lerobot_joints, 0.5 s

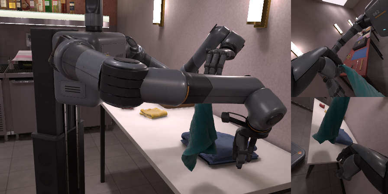R joints 70 56 -69 86 118 -65 -56, 585 -121 1002, -7 -1 -100, -3 100 -1, 30, tips 17 23 124, 26 70 125, 6 70 125, -15 70 121. L joints 43 35 -11 110 114 -86 -37, 472 13 1217, -13 -51 -85, 22 82 -52, 0, tips 18 -43 121, 24 -58 124, 6 -55 123, -13 -53 121. Torso joints 729. Base. Camera 507 -885 1367, -27 93 -25, 96 29 4
{"right_j1.pos": 69.9, "right_j2.pos": 56.2, "right_j3.pos": -69.3, "right_j4.pos": 86.4, "right_j5.pos": 118.5, "right_j6.pos": -64.7, "right_j7.pos": -55.5, "right_grip.pos": 31, "right_thumb_x.pos": 16.6, "right_thumb_y.pos": 23.4, "right_thumb_z.pos": 123.5, "right_index_x.pos": 25.6, "right_index_y.pos": 70.2, "right_index_z.pos": 124.6, "right_middle_x.pos": 5.6, "right_middle_y.pos": 69.9, "right_middle_z.pos": 124.7, "right_ring_x.pos": -14.7, "right_ring_y.pos": 70.1, "right_ring_z.pos": 120.7, "left_j1.pos": 43.5, "left_j2.pos": 35.2, "left_j3.pos": -10.7, "left_j4.pos": 109.7, "left_j5.pos": 113.5, "left_j6.pos": -85.7, "left_j7.pos": -37.2, "left_grip.pos": 0, "left_thumb_x.pos": 18.2, "left_thumb_y.pos": -42.9, "left_thumb_z.pos": 121.1, "left_index_x.pos": 24.5, "left_index_y.pos": -57.7, "left_index_z.pos": 124.1, "left_middle_x.pos": 5.6, "left_middle_y.pos": -55.0, "left_middle_z.pos": 122.7, "left_ring_x.pos": -13.1, "left_ring_y.pos": -53.2, "left_ring_z.pos": 121.4, "t1.pos": 728.5, "forward.pos": 0.0, "left.pos": 0.0, "turn_left.pos": 0.0}

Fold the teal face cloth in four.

{"right_j1.pos": 79.2, "right_j2.pos": 32.8, "right_j3.pos": -66.4, "right_j4.pos": 53.6, "right_j5.pos": 123.2, "right_j6.pos": -90.7, "right_j7.pos": -64.2, "right_grip.pos": 30, "right_thumb_x.pos": 16.5, "right_thumb_y.pos": 23.6, "right_thumb_z.pos": 123.5, "right_index_x.pos": 25.6, "right_index_y.pos": 69.2, "right_index_z.pos": 124.6, "right_middle_x.pos": 5.6, "right_middle_y.pos": 68.9, "right_middle_z.pos": 124.7, "right_ring_x.pos": -14.7, "right_ring_y.pos": 69.1, "right_ring_z.pos": 120.7, "left_j1.pos": 43.6, "left_j2.pos": 35.2, "left_j3.pos": -10.7, "left_j4.pos": 109.5, "left_j5.pos": 113.5, "left_j6.pos": -85.7, "left_j7.pos": -37.3, "left_grip.pos": 0, "left_thumb_x.pos": 19.8, "left_thumb_y.pos": -58.1, "left_thumb_z.pos": 114.2, "left_index_x.pos": 23.5, "left_index_y.pos": -45.5, "left_index_z.pos": 119.1, "left_middle_x.pos": 5.6, "left_middle_y.pos": -52.7, "left_middle_z.pos": 121.4, "left_ring_x.pos": -13.3, "left_ring_y.pos": -53.1, "left_ring_z.pos": 121.4, "t1.pos": 728.5, "forward.pos": 0.0, "left.pos": 0.0, "turn_left.pos": 0.0}
